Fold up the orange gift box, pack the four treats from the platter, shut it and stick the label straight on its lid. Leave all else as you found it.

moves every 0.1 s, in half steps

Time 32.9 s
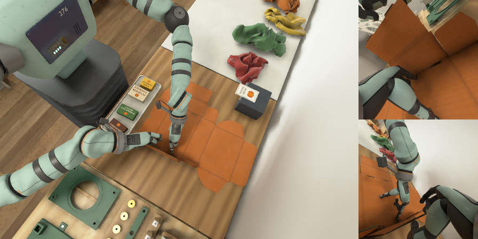C567 R486662296532595506593468515026t509514589i513568592m505537562e388629250 L506692307500600500504500600061t513511603i514411604m506463562e506625399

R506494510499500498500t501500500 Li503516504
Rt502499500 Lt498489502
Rt503498500 Lt498489502
R499498503t503498500 Lt499487503i501511503
R491498506t503498500 Lt500487499i500510502
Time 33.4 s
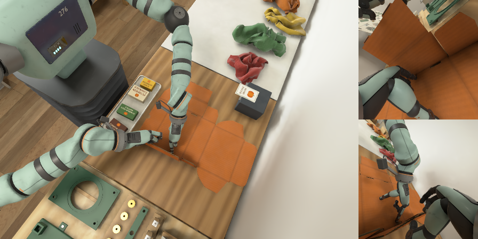C567 R486662296533594505593467515027t511513590i513568592m505537562e388630251 L506692307500600500505500600061t513511603i513411604m506463562e506625399

R485496510t503498500 L496520506t500484494i500512497
R483492518t502498500 L498496505t500482490i500512497
R485490526501498502500 L497470510t500482489i500518492
R494494533499492509500t500499500 L501448539496502500500t500494493i500515490
R506500536496486517500t499500500 L500444574492502501500t500496497i500506495
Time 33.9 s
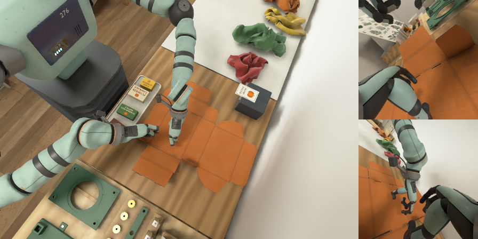C567 R483661302528596506594471519029t514511590i513568592m505537562e389630251 L506685312501600500506500600031t513491592i512431594m506463562e509621404

R527506541494480522500 L498458596488502503500t501491498i501507501m500500499e529472603
R544514540492476523500 L499470604487502501500t500500499i500499498m499500500
R557520529492478518500 L502474605490500502500t500498501i500503498
R563522518494482513500 L501476603490500502500t500504500i500499496
R566524514496484512500 L498476602490502502500t500501499
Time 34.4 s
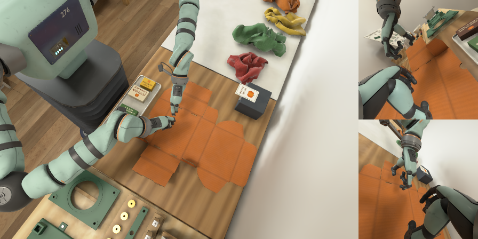C567 R497667310510599504592490539029t513511590i513568592m505537562e410626255 L507677340500599488507512599028t513489592i513433592m505463562e513615434

R564526515496486510500 L497476605490502502500
R557536512495488509500 L497484605490502502500
R545546510496490506500 L497498598490502502500
R528554506499494503500 L498536570492502501500
R509558501 L497570540
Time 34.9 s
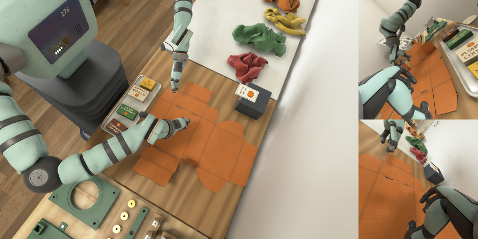C567 R510679313502600502588497547029t513511590i513568592m505537562e425629264 L507681363499598479508521597029t513489591i513432591m505463562e506610460

R499548498499500498500 L498572516
R497534499 L496554502500500500500
R497518499 L496528500
L496508502
hold
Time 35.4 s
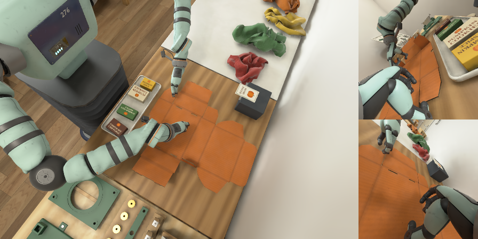C567 R510686312503600502588497547029t513511590i513568592m505537562e424634266 L506691364499598479508521597029t513489591i513432591m505463562e505617459

hold
L497496499
hold
R497496499
R495496498
hold
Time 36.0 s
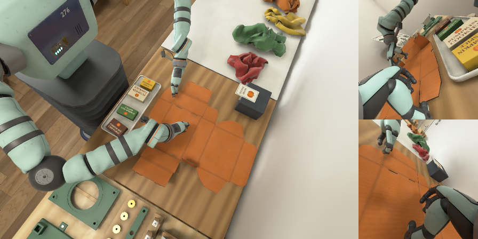C567 R510686312503600502588497547029t513511590i513568592m505537562e424634266 L507691364499598479508521597029t513489591i513432591m505463562e505617459

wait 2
Rt500500501i500501502m500500501
Rt501497507i500505508m500501510
Rt503490512i501513512m499508527
Rt499483511i503516510m498532539
Rt500483506i504512505m499550531
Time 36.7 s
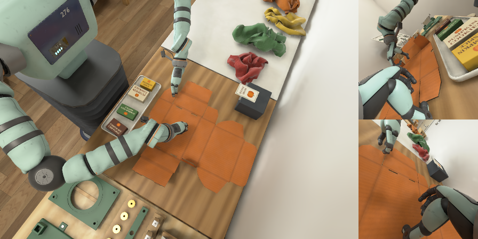C567 R510686312503600502588497547050t514501602i514582604m504545590e424634266 L507691364499598479508521597029t513489591i513432591m505463562e505617459

Rt499489502m499544515
Ri502503500m500523502
Rt499498499m500510499
Rt499499500
R497506503
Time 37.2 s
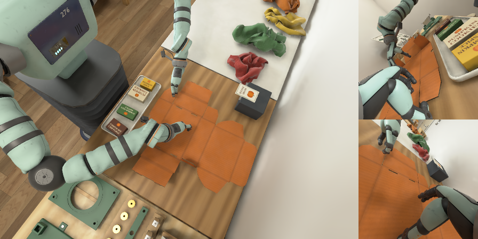C567 R510686312503600502588497547081t513490603i518588605m503589605e424634266 L507691364499598479508521597029t513489591i513432591m505463562e505617459

R498522505
R499530503 L497504497
R498526501 L496514495
R498518501 L496516495500498500500
R497512499 L495512493
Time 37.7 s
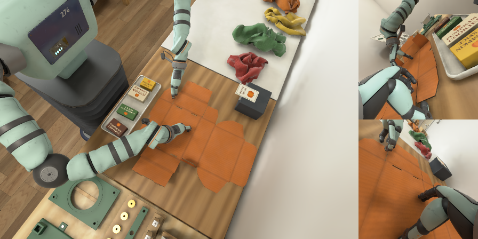C567 R510692313503600502588497547081t512488603i518588605m503590605e424637268 L506694364499598479507521597029t513489591i513432591m505463562e505619458

R496512500 L494506491
L494504490
Rt502501501 L493504488t501500500
Rm501499501 L495502487t502500500
R497512497t502502501 L495500489
